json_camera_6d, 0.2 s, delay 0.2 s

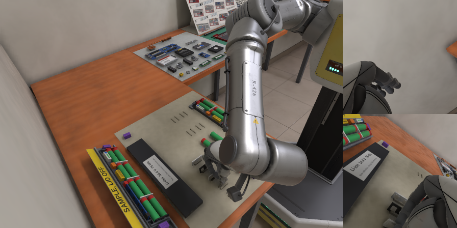R 120 165 583, 1 68 73, -53 -61 58, 0, tips 18 43 122, 19 58 123, 7 47 69, -11 45 61. L 360 105 170, 10 75 66, 79 -46 41, 104, tips 9 10 133, 25 -112 135, 6 -113 135, -11 -113 131. Base. Camera 530, -10 -75 -65
{"right": {"position": [0.120, 0.165, 0.583], "rotation": [-0.846, 0.397, -0.356, -0.533, -0.612, 0.584], "gripper": 0.000, "thumb": [0.018, 0.043, 0.122], "index": [0.019, 0.058, 0.123], "middle": [0.007, 0.047, 0.069], "ring": [-0.011, 0.045, 0.061]}, "left": {"position": [0.360, 0.105, 0.170], "rotation": [-0.606, -0.478, 0.636, 0.790, -0.459, 0.408], "gripper": 0.104, "thumb": [0.009, 0.010, 0.133], "index": [0.025, -0.112, 0.135], "middle": [0.006, -0.113, 0.135], "ring": [-0.011, -0.113, 0.131]}, "base": [0.000, 0.000, 0.000]}

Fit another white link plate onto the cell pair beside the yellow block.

{"right": {"position": [0.120, 0.143, 0.574], "rotation": [-0.848, 0.395, -0.353, -0.530, -0.614, 0.585], "gripper": 0.000, "thumb": [0.019, 0.052, 0.119], "index": [0.021, 0.050, 0.119], "middle": [0.007, 0.048, 0.068], "ring": [-0.011, 0.046, 0.061]}, "left": {"position": [0.360, 0.105, 0.170], "rotation": [-0.606, -0.477, 0.636, 0.790, -0.458, 0.408], "gripper": 0.104, "thumb": [0.009, 0.010, 0.133], "index": [0.025, -0.112, 0.135], "middle": [0.006, -0.113, 0.135], "ring": [-0.011, -0.113, 0.131]}, "base": [0.000, 0.000, 0.000]}
